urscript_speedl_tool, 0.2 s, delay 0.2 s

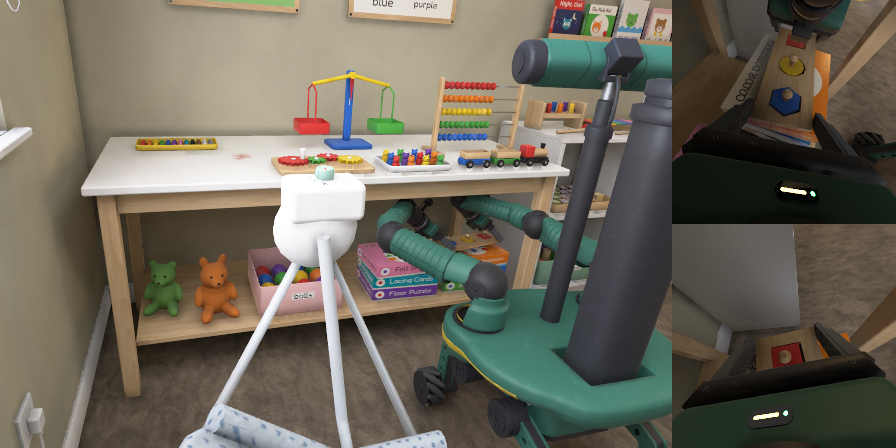R 675 725 1766, 67 66 33, 44 0 -90, 100. L 457 726 1657, 69 64 35, 45 0 -89, 100. Base. Camera 912, 2 38 93, 100 -6 0

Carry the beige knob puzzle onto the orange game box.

speedl(in_tool([-0.024, 0.000, 0.021, 0.00, 0.00, 0.00]), a=5) # right
rq_move(47) # right
speedl(in_tool([-0.022, -0.001, 0.018, 0.00, 0.00, 0.00]), a=5) # left
rq_move(47) # left
set_base([0.000, 0.000, 0.00])
